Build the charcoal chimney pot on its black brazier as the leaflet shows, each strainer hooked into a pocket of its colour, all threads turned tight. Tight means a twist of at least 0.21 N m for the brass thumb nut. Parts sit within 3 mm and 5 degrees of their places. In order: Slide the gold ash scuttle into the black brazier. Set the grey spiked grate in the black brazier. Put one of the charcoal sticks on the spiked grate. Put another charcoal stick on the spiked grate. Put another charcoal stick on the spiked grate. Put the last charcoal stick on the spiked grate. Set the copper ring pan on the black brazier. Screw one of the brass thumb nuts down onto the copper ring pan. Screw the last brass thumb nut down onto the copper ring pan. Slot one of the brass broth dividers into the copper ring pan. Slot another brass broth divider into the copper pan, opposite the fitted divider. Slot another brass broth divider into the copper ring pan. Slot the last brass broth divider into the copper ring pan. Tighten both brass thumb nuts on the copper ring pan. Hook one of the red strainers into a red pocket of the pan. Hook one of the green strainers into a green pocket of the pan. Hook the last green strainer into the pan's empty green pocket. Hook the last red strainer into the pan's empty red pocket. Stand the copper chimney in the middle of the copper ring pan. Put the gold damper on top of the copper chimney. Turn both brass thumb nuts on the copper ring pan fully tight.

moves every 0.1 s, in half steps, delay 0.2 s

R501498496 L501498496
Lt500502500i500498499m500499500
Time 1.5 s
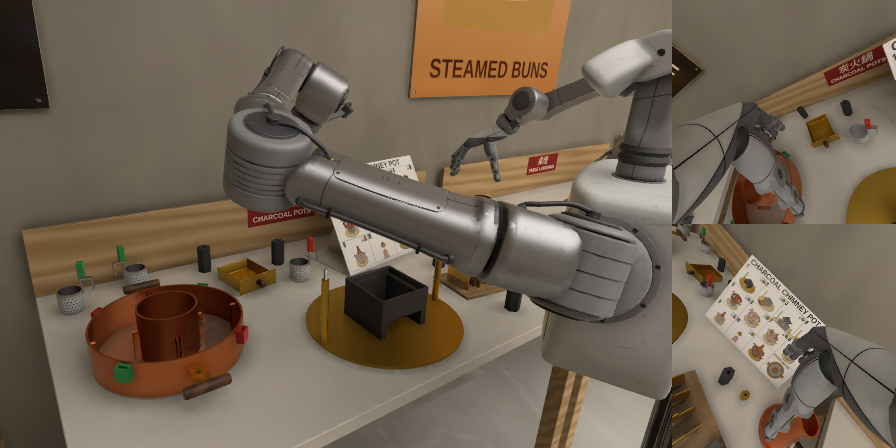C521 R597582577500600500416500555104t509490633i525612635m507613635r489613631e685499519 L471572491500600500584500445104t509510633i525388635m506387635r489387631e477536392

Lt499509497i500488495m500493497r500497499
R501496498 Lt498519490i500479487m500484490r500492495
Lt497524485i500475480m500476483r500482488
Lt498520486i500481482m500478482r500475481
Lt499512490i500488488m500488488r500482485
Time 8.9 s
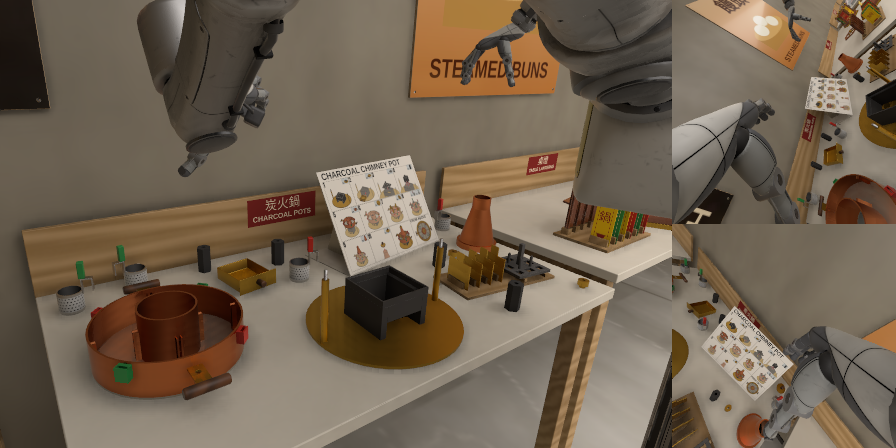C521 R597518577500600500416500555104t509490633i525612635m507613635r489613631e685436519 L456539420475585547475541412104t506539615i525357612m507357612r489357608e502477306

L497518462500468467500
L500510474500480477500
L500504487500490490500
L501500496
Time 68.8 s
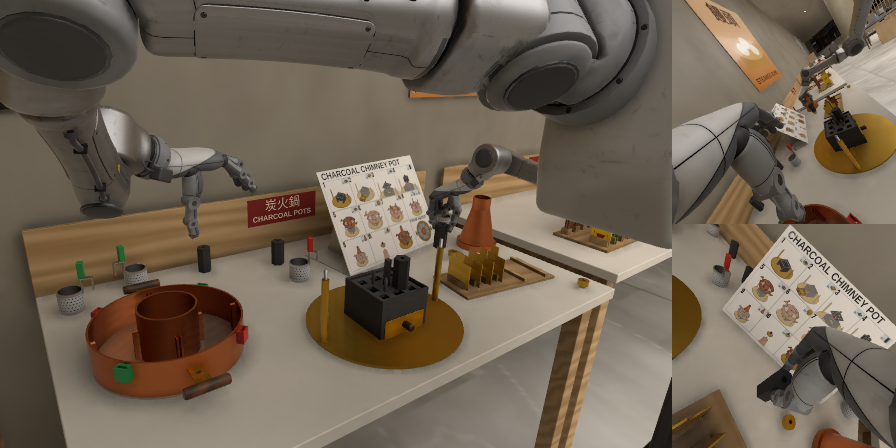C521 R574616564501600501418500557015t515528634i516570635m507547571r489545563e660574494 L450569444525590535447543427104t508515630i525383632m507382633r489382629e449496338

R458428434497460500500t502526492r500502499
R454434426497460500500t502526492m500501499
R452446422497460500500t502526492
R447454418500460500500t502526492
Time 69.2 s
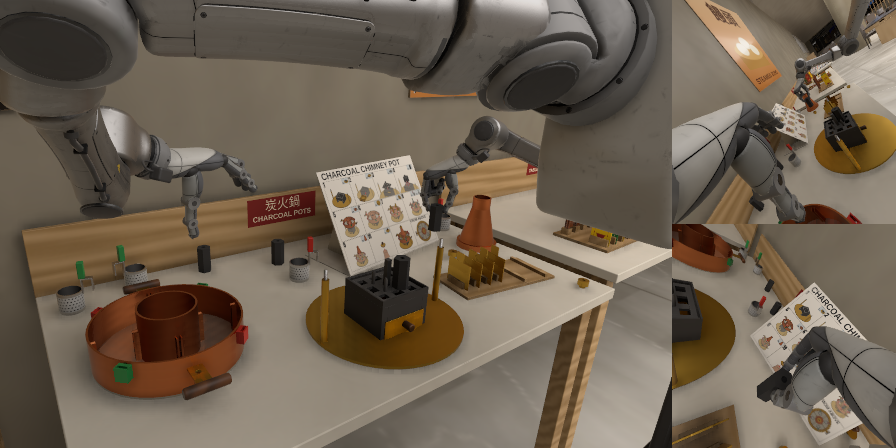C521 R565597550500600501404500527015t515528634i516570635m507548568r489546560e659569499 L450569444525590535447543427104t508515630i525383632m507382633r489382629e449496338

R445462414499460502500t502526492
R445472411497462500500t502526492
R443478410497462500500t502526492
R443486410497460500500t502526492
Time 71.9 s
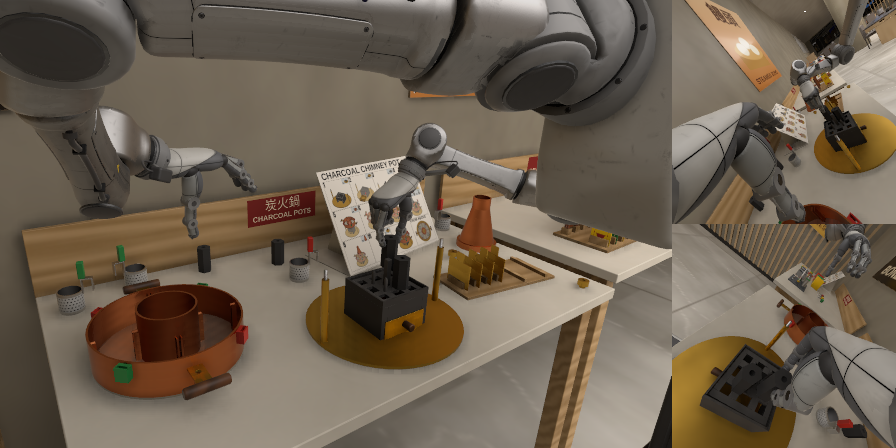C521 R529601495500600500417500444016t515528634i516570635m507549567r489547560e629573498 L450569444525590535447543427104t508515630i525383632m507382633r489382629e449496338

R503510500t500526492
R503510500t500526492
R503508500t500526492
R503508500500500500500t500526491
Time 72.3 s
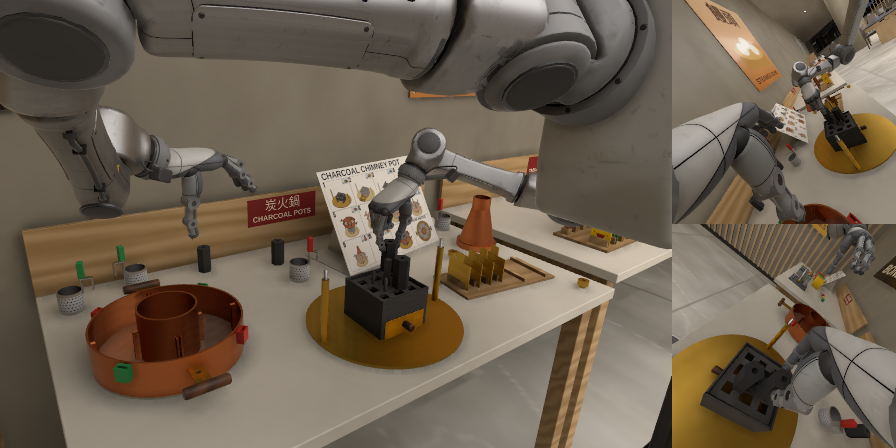C521 R529604495500600500417500444016t515528634i516570635m507549567r489547560e629574497 L450569444525590535447543427104t508515630i525383632m507382633r489382629e449496338

R503508500t500526491
R503510500t500526492
R503510500t500525492
R503510500t500526492
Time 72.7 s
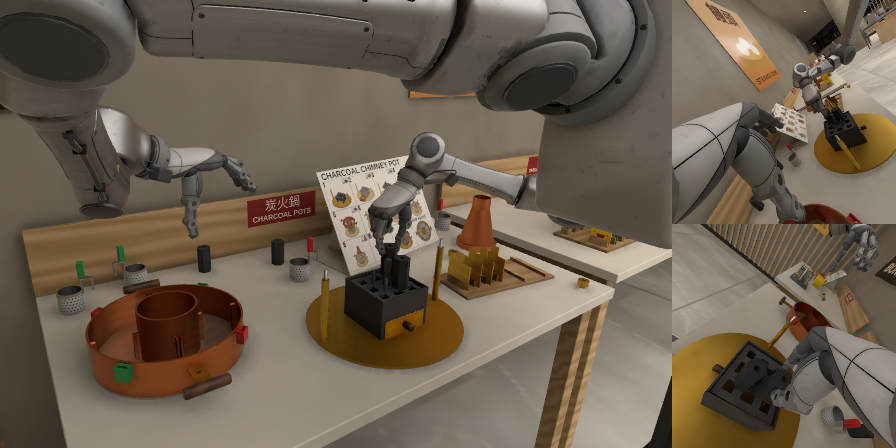C521 R529606495500600500417500444015t515528634i516570635m507549567r489547560e629574497 L450569444525590535447543427104t508515630i525383632m507382633r489382629e449496338

R504510498t500526492
R504510498t500526492
R503506500t500526492
R503502500t500526492
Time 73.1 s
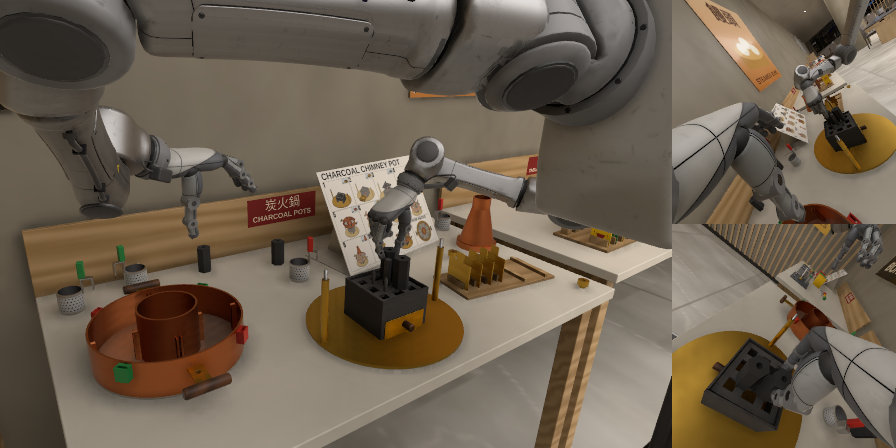C521 R529609495500600500417500444015t515528634i516570635m507549567r489547560e630575496 L450569444525590535447543427104t508515630i525383632m507382633r489382629e449496338

Rt500526492
Rt500526492
Rt500526492
Rt500526492 Li499500500m500501500
Rt500526492 Lt500499501i497501501m499516500r499509502
Rt500526492 Lt500497502i494503502m498549487r498543497
Rt500526492 Lt501496502i493505501m499564463r499566474
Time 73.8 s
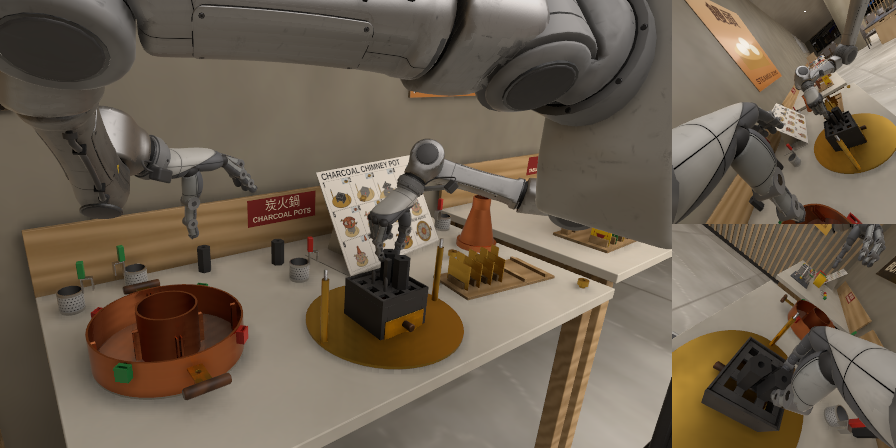C521 R529609495500600500417500444015t515528634i516570635m507549567r489547560e630575495 L450569444525590535447543427104t508515630i525383632m507382633r489382629e449496338

Rt500526492 Li494504501m501549453r501562448
Rt500526492 Lm502523466r503533447
Rt500526492
Rt500526492 Lt500499500m500502493
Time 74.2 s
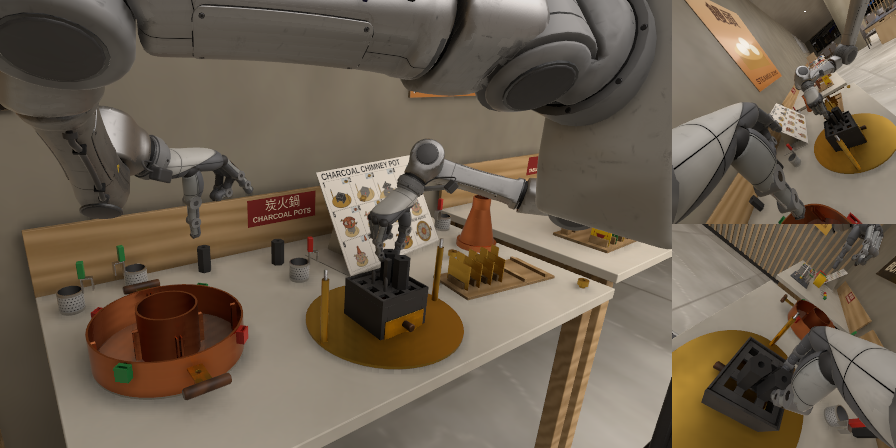C521 R529609495500600500417500444015t515528634i516570635m507549567r489547560e630575495 L450569444525590535447543427078t509511632i518387634m505447600r488448604e449496338

Rt499526492 Lm500501494r500500497
Rt499513497i502487497 L505492509499500502500t501493501i500504501
Rt500501500i500499500 L510480523495498504500t502490501i500507501
Rt500499500i500501500 L516480548494496505500t502488501i500510501
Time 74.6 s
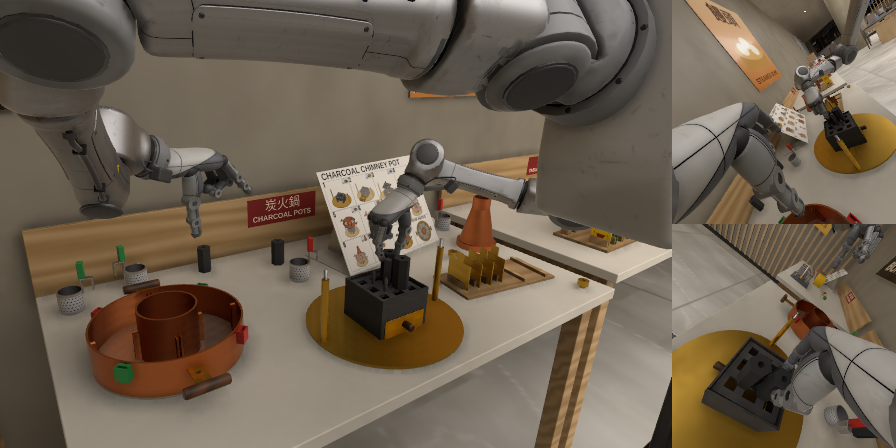C521 R529609495500600500417500444015t515528634i516570635m507549567r489547560e630575495 L450569444525590535447543427074t509510633i516387634m507453582r489457572e449496338

L522496576491494508500t502489500i500510500
R502488501t500500499i500501500 L526516591488492509500t502489500i500510500
R502466501t500499500e489494507 L526532594488492509500t502489500i500510500
R506438502499504502500t499496500i500504500e494488511 L525544585488492509500t502489500i500510500e487518591
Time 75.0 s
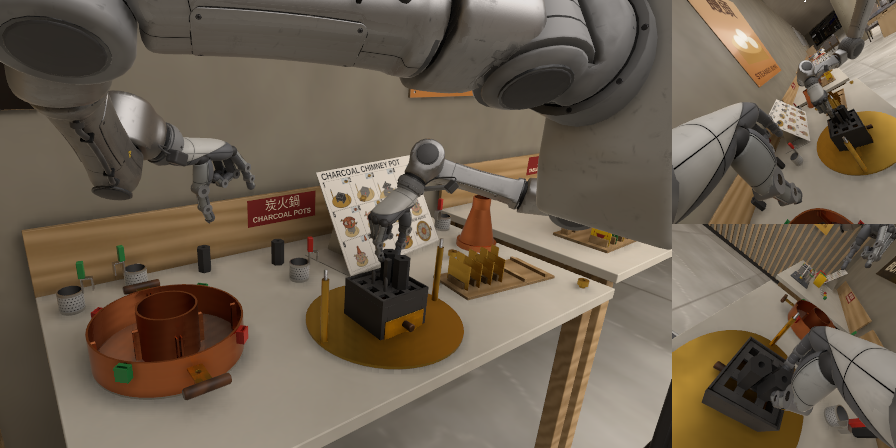C521 R529609495500600500417500444018t515526634i516572636m507549567r489547560e630575495 L451567451522592532448539424058t511499634i516397635m507453581r489457571e447496345

R512416504496512505500e503486515 L525558575488492509500t502490500i500511500e492522592
R520402510494516508500t500498500m500499505r500498504 L522568566488492509500t501497500i500511500e496528590
R526396515494518511500t500501500m500498508r500497507 L518582555488492509500t500498500i500505500
R533396523494520511500i500501500m500499509r500497508 L514586544488492509500i500504500
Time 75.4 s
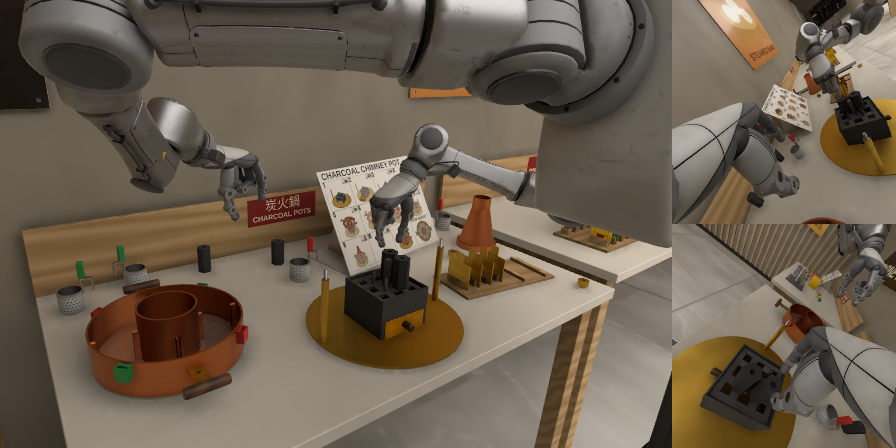C521 R530601495500600500416499446022t514524634i516574636m507549567r489547560e630573498 L456575470515596524450528418038t513486634i516409635m507453581r489457571e444500363

R539400528494522511500m500499507r500498507 L512588530490492510500
R548406532495520509500m500500505 L508574516491492508500t500498500
R558412540495520509500r500500503 L505556506494494505500i500503500
R564420545496520512500 L505532504t501491499i501511498m500500497r500499498
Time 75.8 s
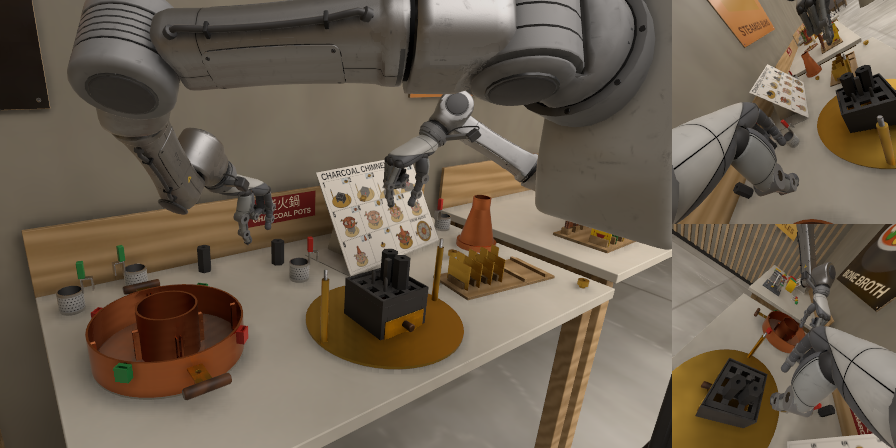C521 R535579499492600496409491458022t514524634i516577636m507547576r489544567e636570502 L459593481509598516453518413031t513482634i516417635m507453581r489457571e445507378

R569426548496520512500m500500501 Lt500499500i500499500m500499500r500499500
R573432552497520510500e551484507 L504500498499500502500
R577438555497520510500 Li499494501m500500502r500500501
R580446557497520510500
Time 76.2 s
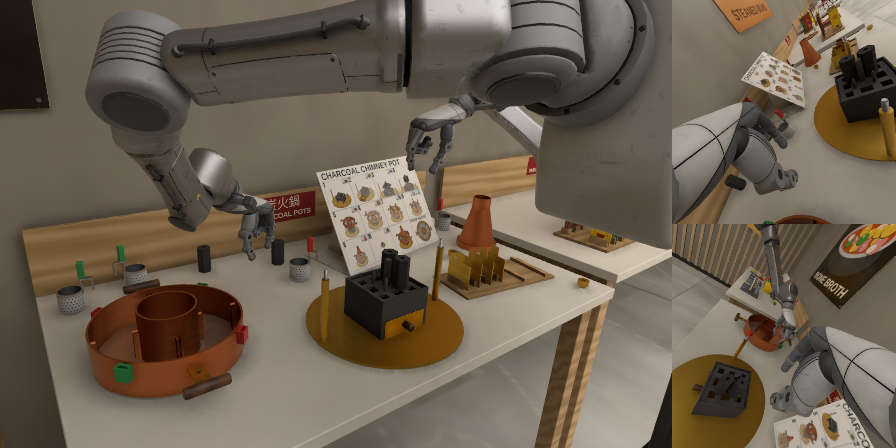C521 R548559509482598495405481475022t514524634i516577636m507547579r489544571e646566506 L459604483506599512456514411021t514477633i517425634m507453579r489456570e446512382

R581454558499520512500
R585462561499520512500
R586468562500520510500
R586474562500520510500e553498481
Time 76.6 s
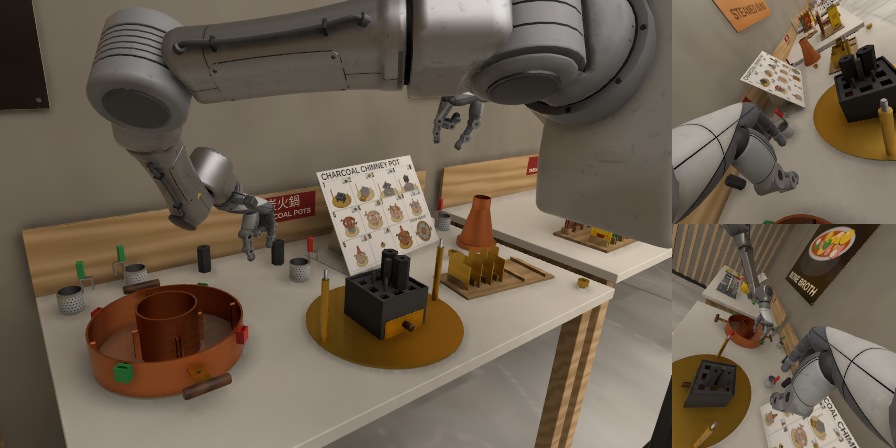C521 R562549520474597497404474487022t514524634i516577636m507546580r489544571e660563506 L459603482506599511456513411028t514480634i516419635m507453581r489456571e446511382

R588482563500522510500e548502474
R586490562501520511500e548504471
R585494561501520511500e544504473
R570504550501518508500e532508475
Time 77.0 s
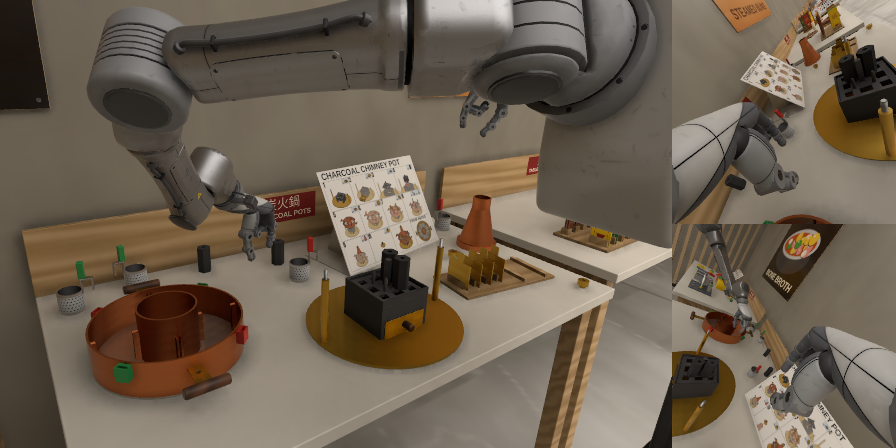C521 R580542533466594500406466502022t514524634i516577636m507546580r489544571e672562501 L459603482506599511456513411028t514480634i516419635m507453581r489456571e446511382

R547514534501512506500e518512476
R525518517502508501500e506510482
R509510505e501506493
Re499500502
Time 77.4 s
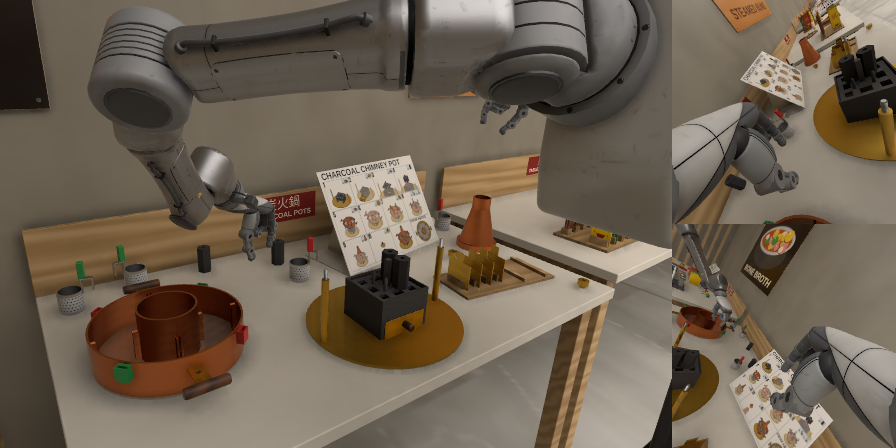C521 R596542546458591506410458515022t514524634i516577636m507546580r489544571e680564495 L460603482506599511456513411028t514480634i516419635m507453581r489456571e446511382

hold
hold
hold
hold
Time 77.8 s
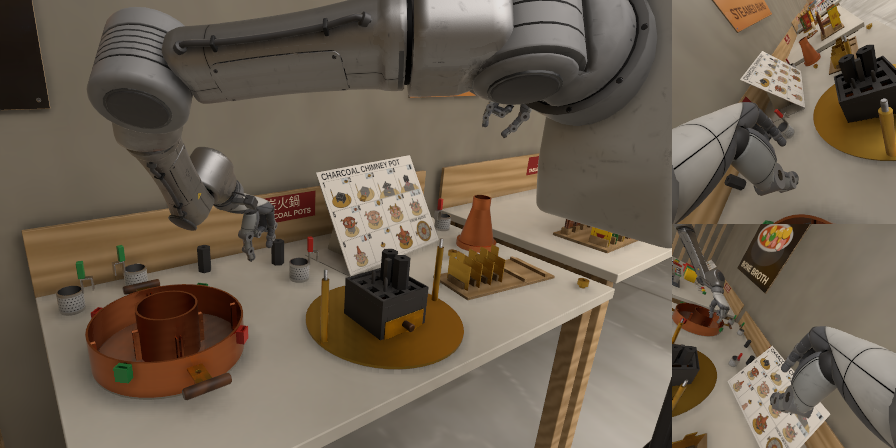C521 R597544547459591507410458516022t514524634i516577636m507546580r489544571e681565494 L459603482506599511456513411028t514480634i516419635m507453581r489456571e446511382

R498498496
hold
hold
hold
R500498497502498501500
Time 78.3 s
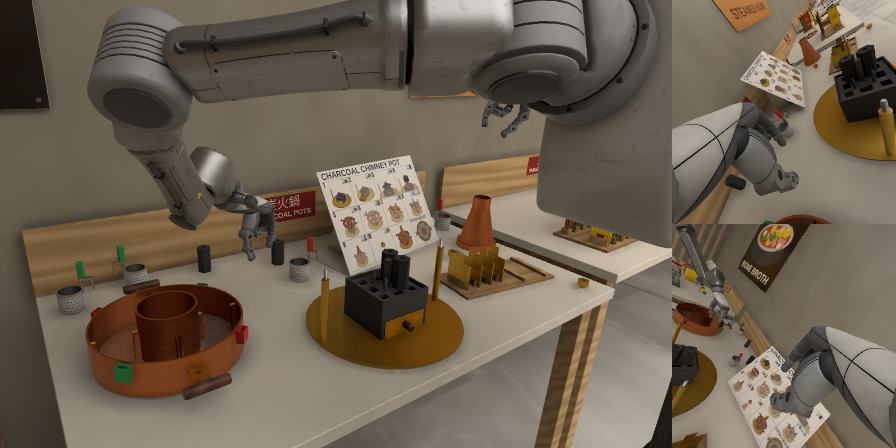C521 R597544547459591507410459516022t514524634i516577636m507546580r489544571e681565494 L459603482506599511456513411028t514480634i516419635m507453581r489456571e446511382

R494494495503496502500
R481486488506490502500e497488513
R467476477512482501500e502476524
R455470470516474502500e498468532
R445466460518468504500e496462538
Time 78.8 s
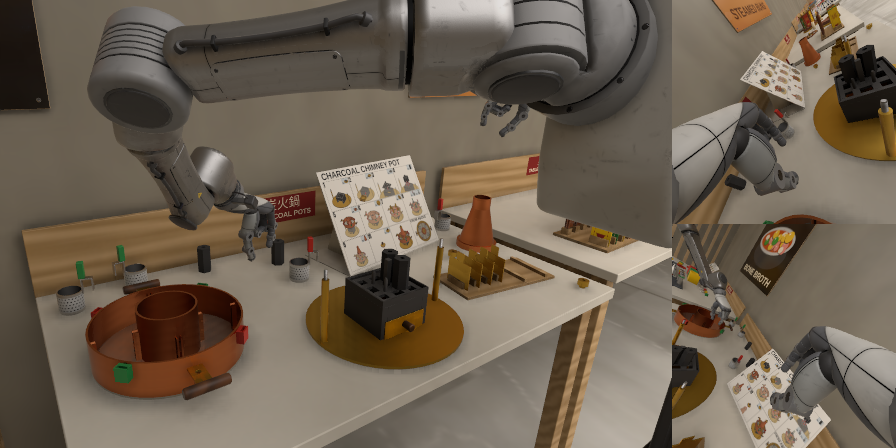C521 R596543547458590508411457513022t514524634i516577636m507546580r489544571e680564495 L459603482506599511456513411028t514480634i516419635m507453581r489456571e446511382

R440462450519462505500e498452542
R436462442521456506500e498444544
R436462435519454508500e499436547
R440466430518454506500e502428547
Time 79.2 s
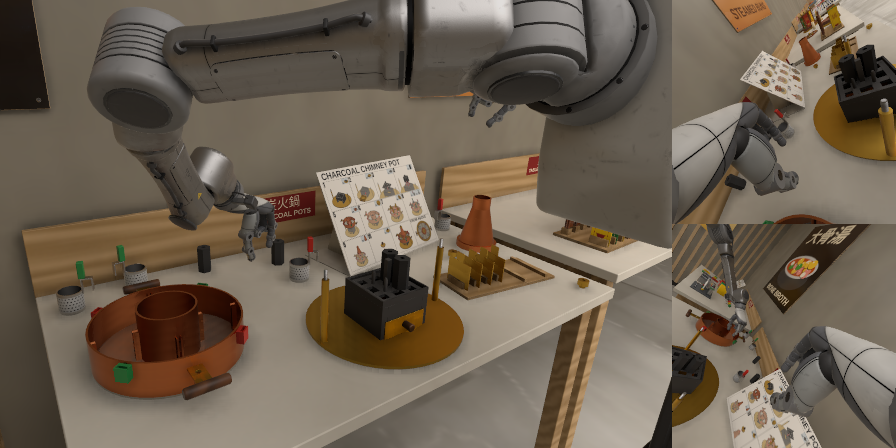C521 R584536538455589509411456486022t514524634i516577636m507546580r489544571e681556502 L459603482506599511456513411028t514480634i516419635m507453581r489456571e446511382

R447472428515456507500e504420544
R456480433511458509500e506416538
R465486440507462508500e510412533
R474492452502470507500e512406527
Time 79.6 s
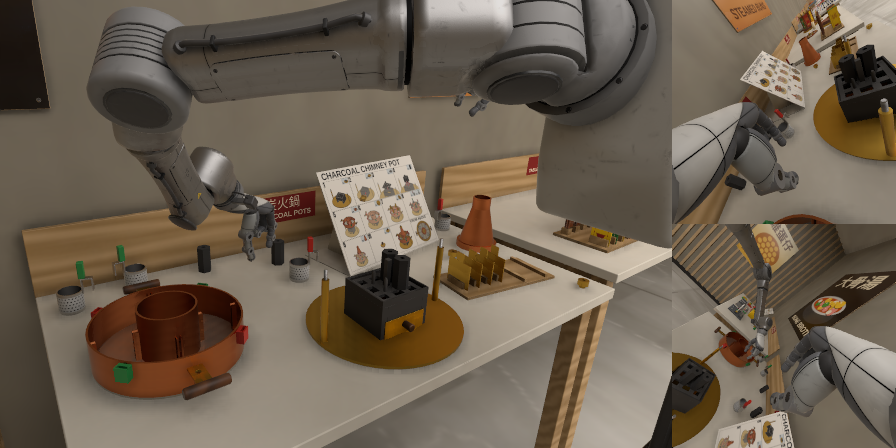C521 R571529525449586506423457452022t514524634i516577636m507546580r489544571e682540511 L459603482506599511456513411028t514480634i516419635m507453581r489456571e446511382

R483496466499480507500e516406518 L501498498
R492500481496490505500e520404510
R501504496490502503500e520402503
R507504511487512500500e525406494
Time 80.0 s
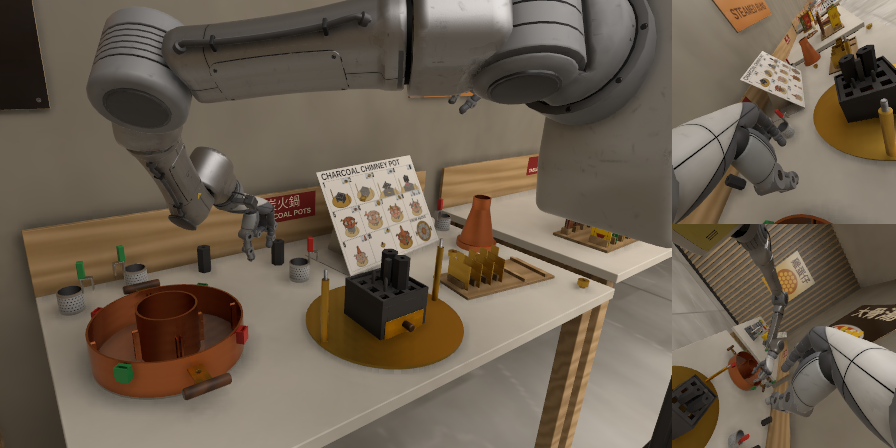C521 R564527514445583496438456435022t514524634i516577636m507546580r489544571e685520517 L459603482506599511456513411028t514480634i516419635m507453581r489456571e446511382

R515506527484522498500e525414487 Le502504504
R524510541482530496500e529420479
R534514554482536496500e531426473
R544518564482542494500e528436471
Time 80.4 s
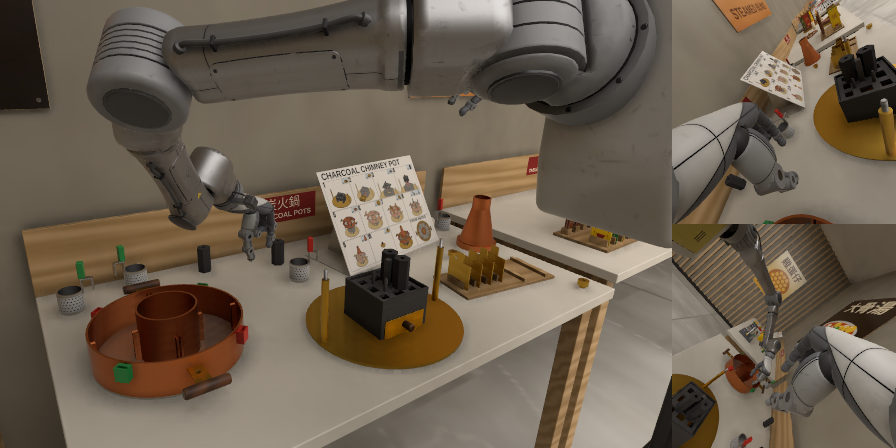C521 R565528516445583493433451444022t514524634i516577636m507546580r489544571e691499516 L459603482506599511456513411028t514480634i516419635m507453581r489456571e446511382

R554522567485544491500e530444468
R564530565487544490500e530454465
R569530561489542491500e531460463
R571530555490540490500e526468467
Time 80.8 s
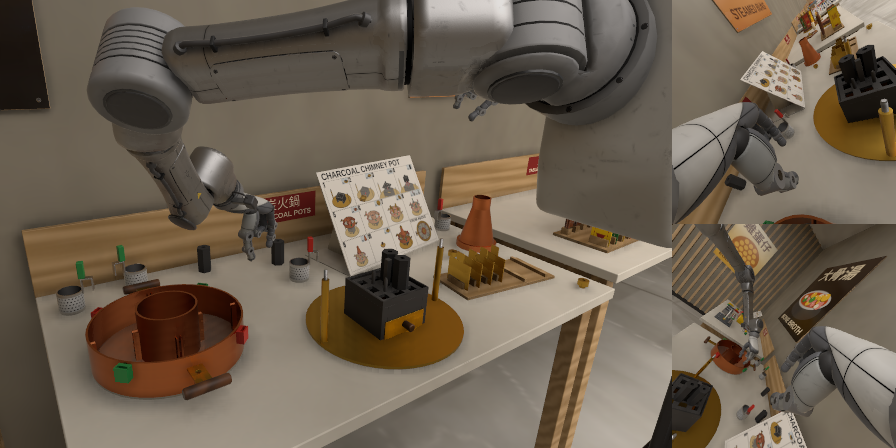C521 R574533530448585497419449472022t514524634i516577636m507546580r489544571e698485509 L459603482506599511456513411028t514480634i516419635m507453581r489456571e446511382

R568530546490536490500e523476470
R561526535492530491500e520482475
R550522524495524494500e512488481
R539516515496518495500
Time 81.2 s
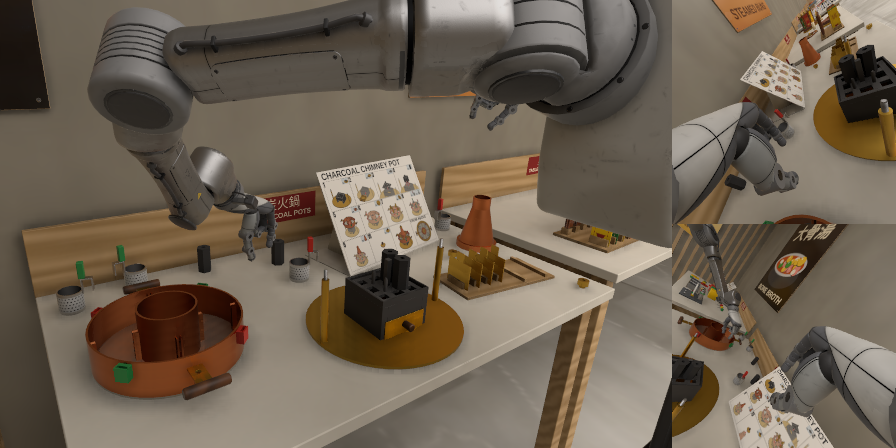C521 R589540543454589504411454501022t514524634i516577636m507546580r489544571e704477501 L459603482506599511456513411028t514480634i516419635m507453581r489456571e446511382

R524510508498512496500
hold
R501500498
hold
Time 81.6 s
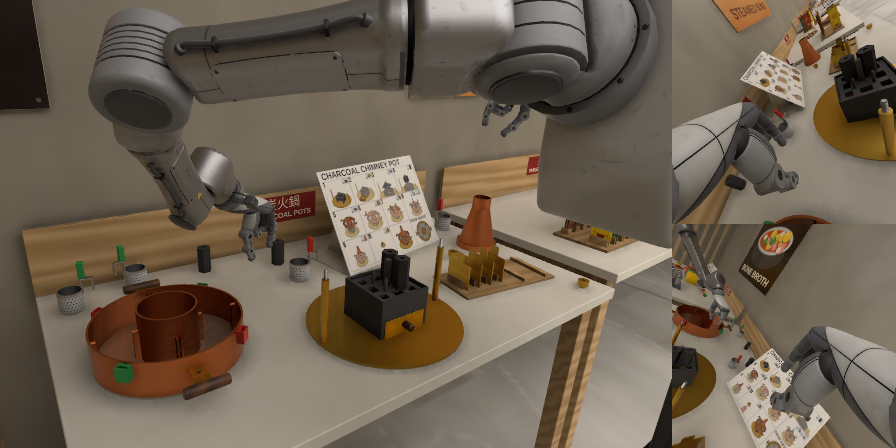C521 R597543547458590507411457515022t514524634i516577636m507546580r489544571e708475497 L459603483506599511456513411028t514480634i516419635m507453581r489456571e446511382

hold
R501498496
B503501500
B509502500
B518505500
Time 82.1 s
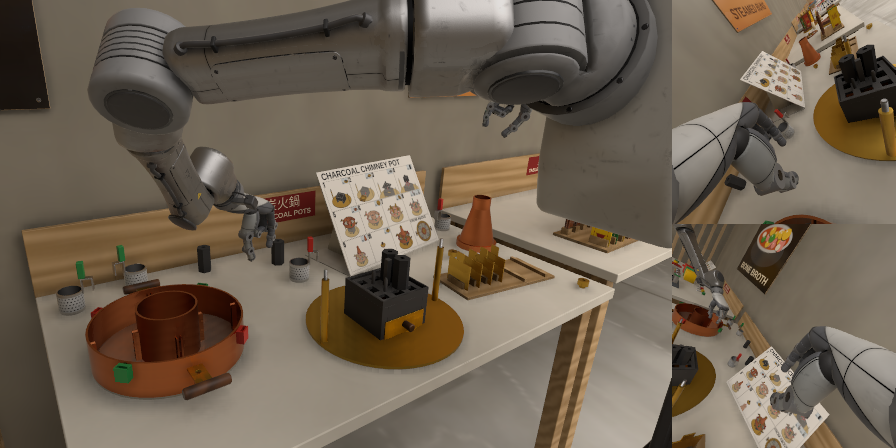C521 R598544548458591508411458516022t514524634i516577636m507546580r489544571e708475497 L459603483506599511456513411028t514480634i516419635m507453581r489456571e446511382

B527507500
B536509499
B542510499
B548512500
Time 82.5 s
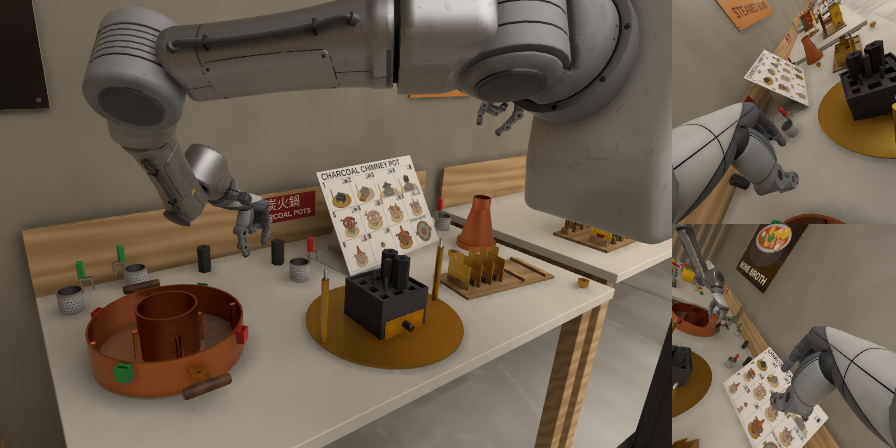C521 R593543551458590508411457516022t514524634i516577636m507546580r489544571e702475502 L455603487505599512456513411028t514480634i516419635m507453581r489456571e441512387

B551513500
B553513499
B554514499
B554514500
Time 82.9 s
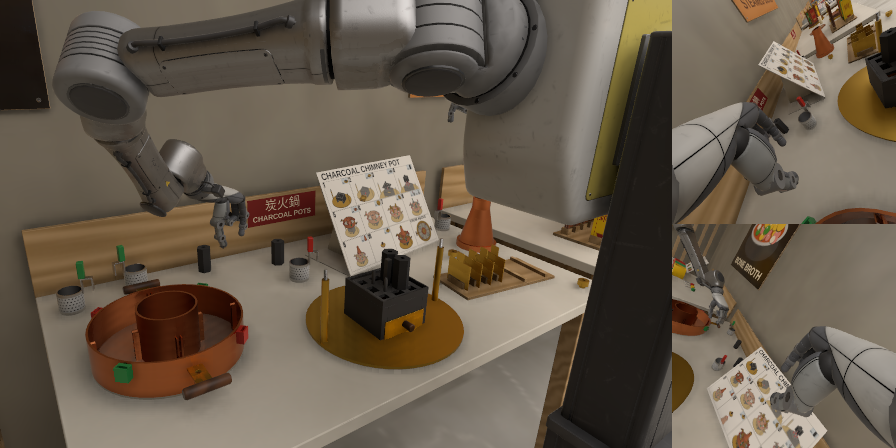C521 R577544565458591508411458516022t514524634i516577636m507546580r489544571e687475514 L439603501506599511456513411028t514480634i516419635m507453581r489456571e426511401

B552513500
B548512499
B543511499
R505498494500500500500 B537509500
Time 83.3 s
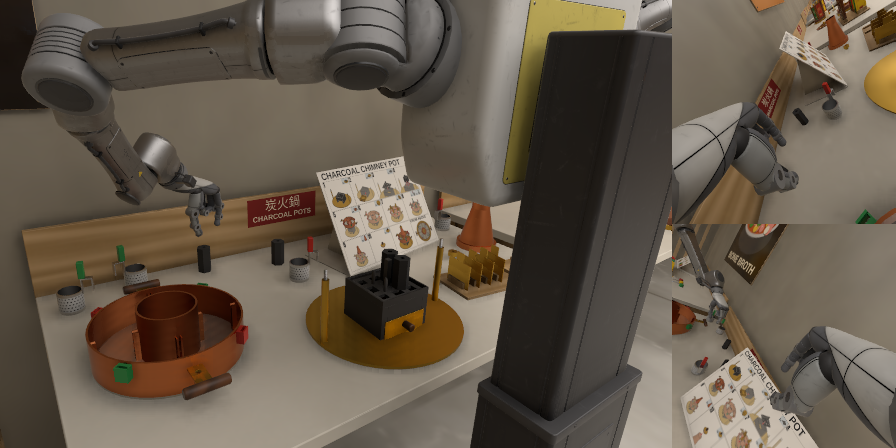C521 R560544581458591508411458516022t514524634i516577636m507546580r489544571e670475529 L421604516506599511455513411028t514480634i516419635m507453581r489456571e408511416

B530507500
B521505500
B512503500
hold
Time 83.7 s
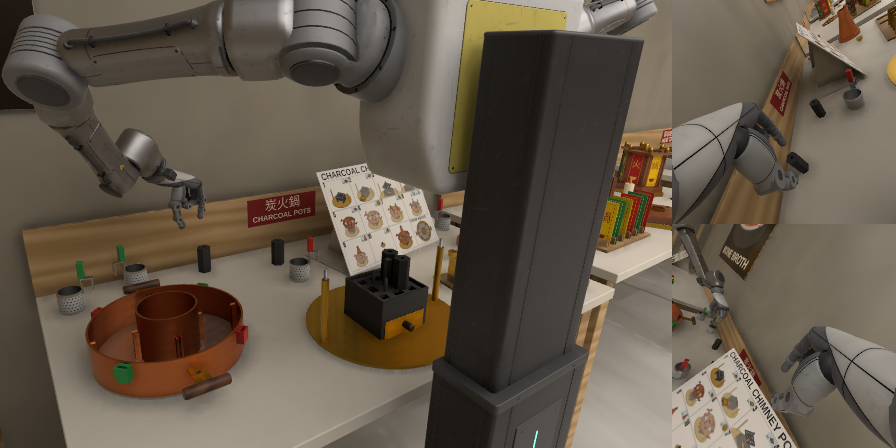C521 R547544592459591507411458516022t514524634i516577636m507546580r489544571e658475540 L409604527506599511455513411028t514480634i516419635m507453581r489456571e395511427

R504496495
hold
hold
hold
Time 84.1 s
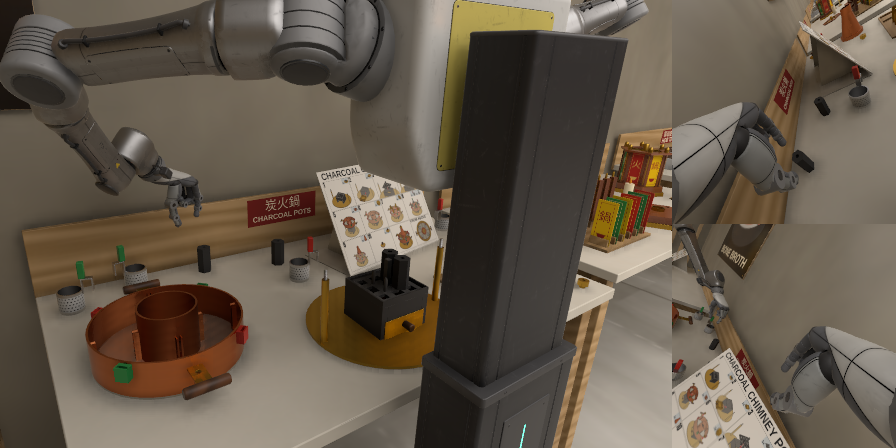C521 R545544594458591508411458516022t514524634i516577636m507546580r489544571e655475542 L407603529506599511455513411028t514480634i516419635m507453581r489456571e393511429

hold
hold
hold
R501490496500492500500 L506486512499498502500
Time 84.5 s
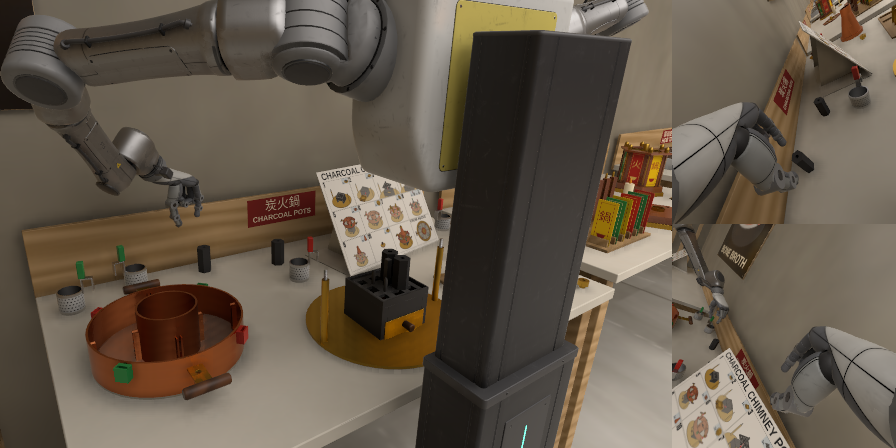C521 R545544594458591507411458516022t514524634i516577636m507546580r489544571e655475543 L407604530506599511455513411028t514480634i516419635m507453581r489456571e393511429

R501492498500482500500 L509478530495496504500
R502524501500474500500 L513492558492494504500
R502556501500468500500 L518518575489494504500
R500572503500464500500 L517546569488494506500
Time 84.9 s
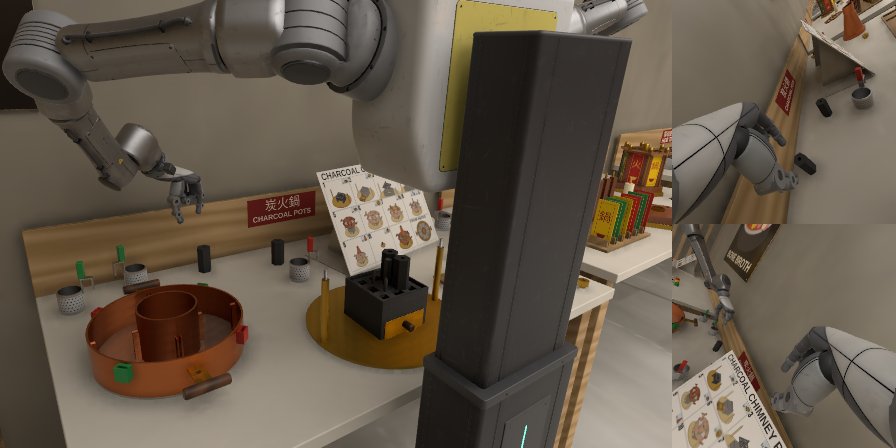C521 R545543593458591505410458511022t514524634i516577636m507546580r489544571e654475544 L408601532505599510456511411028t514480634i516419635m507453581r489456571e393508433

R500574503500462500500 L512560550489494507500
R500572497500464500500 L507560523494494505500
R499562494500468500500 L504546505498496503500
R499548494500474500500 L501528496
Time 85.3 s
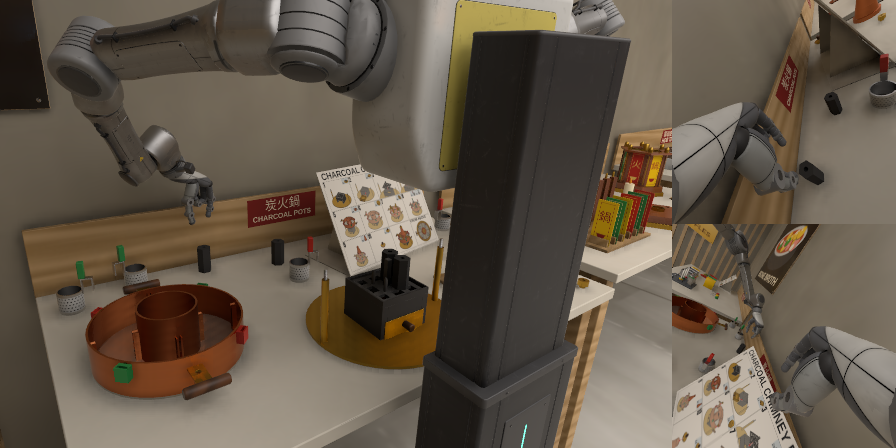C521 R545555594458591496410458491022t514524634i516577636m507546580r489544571e647482553 L410608545502600502460503409028t514480634i516419635m507453581r489456571e399511452

R500532497500482500500 L501516496
R500516497 L501508498
R500504497
R500498497501500498500
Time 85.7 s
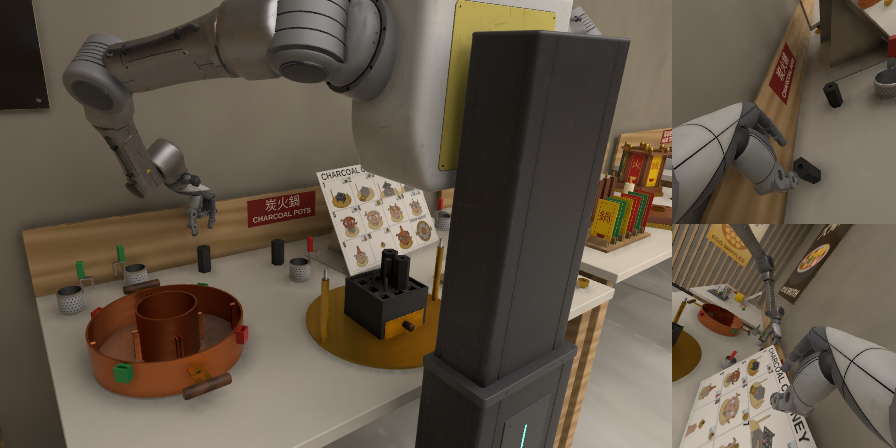C521 R545568594459590486415457470022t514524634i516577636m507546580r489544571e640489560 L411617547500600500462500408028t514480634i516419635m507453581r489456571e401516455

hold
hold
hold
hold
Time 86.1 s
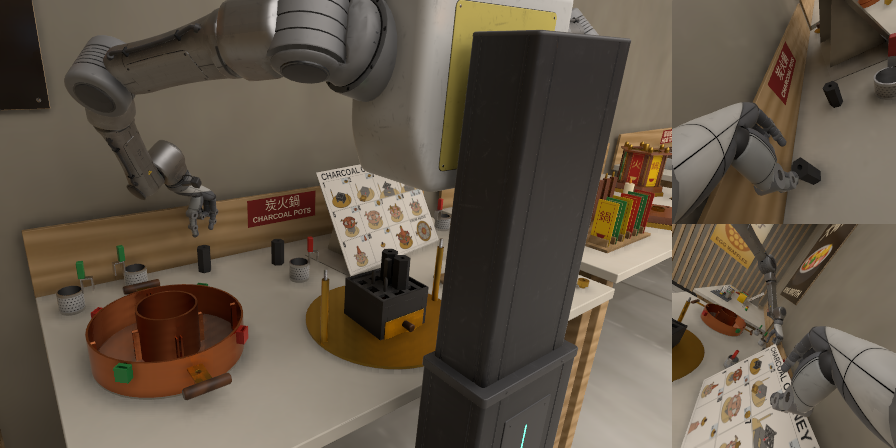C521 R546569594460591486415458470022t514524634i516577636m507546580r489544571e639490560 L411618547500600500462500408028t514480634i516419635m507453581r489456571e401517455

hold
L501520496
L499542494
L499552494
L500548497500498500500
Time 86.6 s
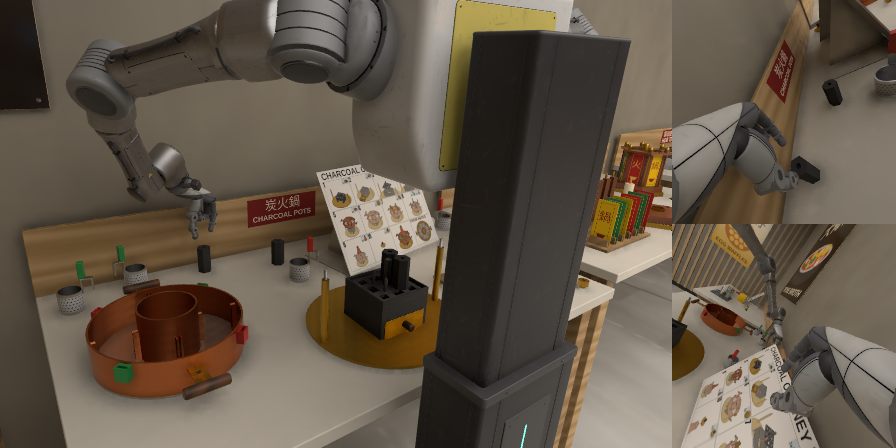C521 R545569594460591486415458470022t514524634i516577636m507546580r489544571e639490560 L411621547500600500462500408028t514480634i516419635m507453581r489456571e402518455

L501542496
L501534496500500500500
L501518496
L501504498
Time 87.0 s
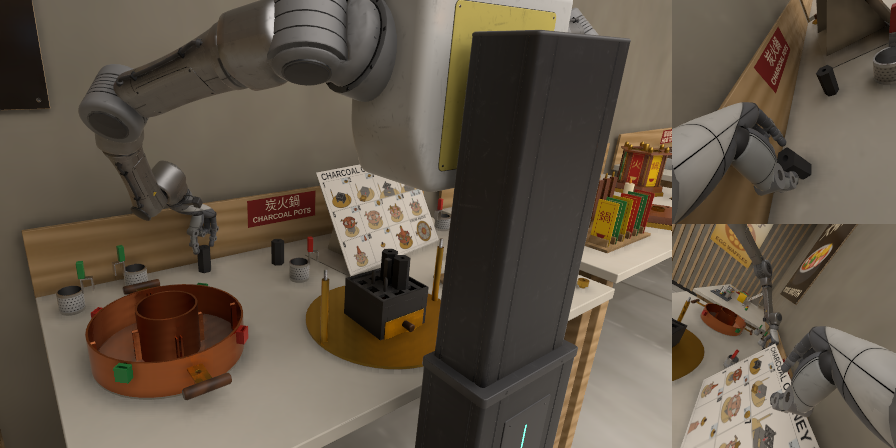C521 R545569594460591486415458470022t514524634i516577636m507546580r489544571e639490560 L411631547500600500462500407028t514480634i516419635m507453581r489456571e405528456

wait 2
Lt500498500i500502500
Lt501495500i500505500
Li500505500
Lt501496500i500505500
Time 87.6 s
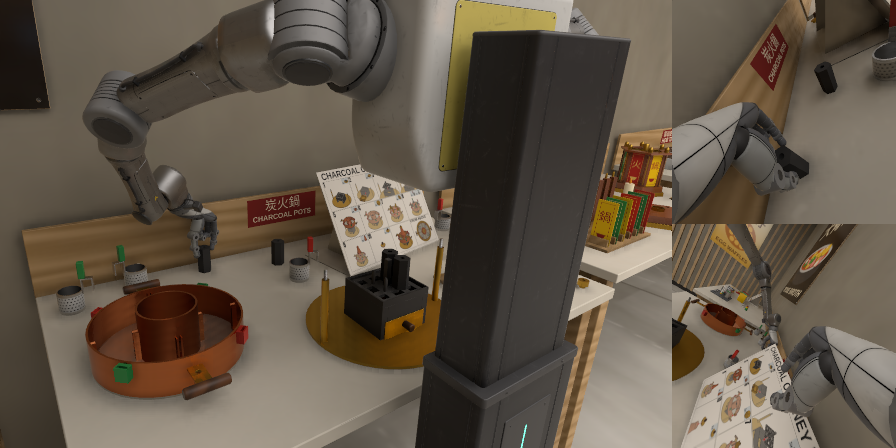C521 R545569594460591486415458470022t514524634i516577636m507546580r489544571e639490560 L411633547500600500462500407028t514480634i516419635m507453581r489456571e406530456

Lt501497500i500505500
Lt501497500i500505500
Li500505500
Lt501497501i500506500
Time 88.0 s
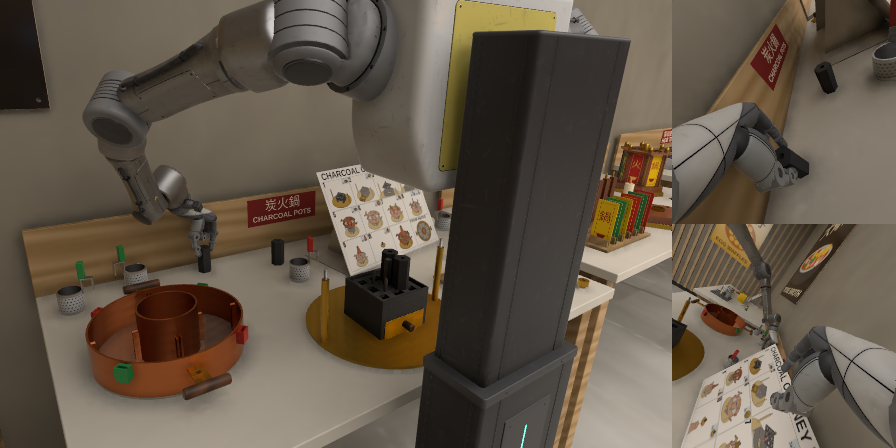C521 R545569594460591486415458470022t514524634i516577636m507546580r489544571e639490560 L411633547500600500462500407019t514475634i516425636m507453581r489456571e406530456

Lt500501500i500502499
Lt500491498i501510497m500500498r500500498
Lt502481494i503519493m500500496r500500497
Lt503473492i504524492r500500497
L500498497t502475492m500500496r500500497
